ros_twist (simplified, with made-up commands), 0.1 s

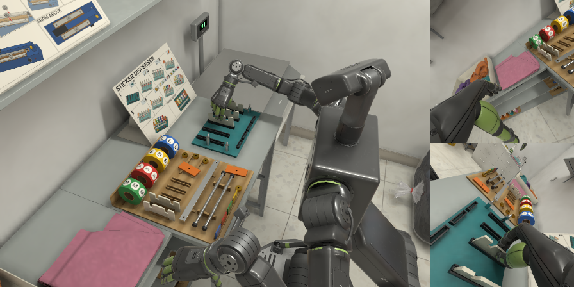R 496 -370 843, 17 4 -98, 12 99 6, 1, tips 15 39 125, 24 55 126, 7 56 125, -10 41 60, -21 40 54. L 310 439 1020, -1 0 -100, -100 0 1, 96, tips 15 12 123, 21 -106 124, 4 -106 125, -13 -107 122, -28 -104 102. Base. Camera 147 783 1792, 23 -70 -68, -95 -31 0

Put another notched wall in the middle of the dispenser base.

right_twist: {linear: {x: -0.009, y: 0.002, z: -0.009}, angular: {x: -0.06, y: -0.15, z: -0.01}}
right_gripper: {position: 0.000}
right_thumb: {thumb_x: 0.000, thumb_y: 0.000, thumb_z: 0.000}
right_index: {index_x: 0.000, index_y: 0.000, index_z: 0.000}
right_middle: {middle_x: 0.000, middle_y: 0.000, middle_z: 0.000}
right_ring: {ring_x: 0.000, ring_y: 0.000, ring_z: 0.000}
right_little: {little_x: 0.000, little_y: 0.000, little_z: 0.000}
left_twist: {linear: {x: -0.006, y: 0.000, z: 0.002}, angular: {x: 0.00, y: 0.00, z: 0.00}}
left_gripper: {position: 0.096}
left_thumb: {thumb_x: 0.000, thumb_y: 0.000, thumb_z: 0.000}
left_index: {index_x: 0.000, index_y: 0.000, index_z: 0.000}
left_middle: {middle_x: 0.000, middle_y: 0.000, middle_z: 0.000}
left_ring: {ring_x: 0.000, ring_y: 0.000, ring_z: 0.000}
left_little: {little_x: 0.000, little_y: 0.000, little_z: 0.000}
cmd_vel: {linear: {x: 0.000, y: 0.000}, angular: {z: 0.00}}
